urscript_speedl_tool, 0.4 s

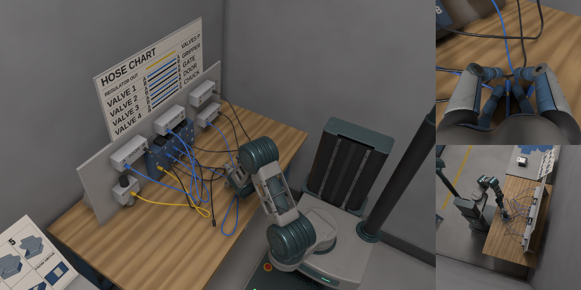R 90 1113 1000, -9 57 82, 75 58 -32, 34, tips 0 -28 157, 28 0 158, 0 25 156, -28 0 157. Base. Camera 1146, 1 69 73, 100 -1 0

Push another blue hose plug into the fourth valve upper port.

speedl(in_tool([-0.006, 0.005, 0.005, 0.00, 0.00, 0.00]), a=5)
rq_move(255)
set_thumb([0.000, 0.050, -0.024])
set_index([-0.075, 0.000, -0.042])
set_middle([0.000, -0.075, -0.042])
set_ring([0.075, 0.000, -0.042])
set_base([0.000, 0.000, 0.000])
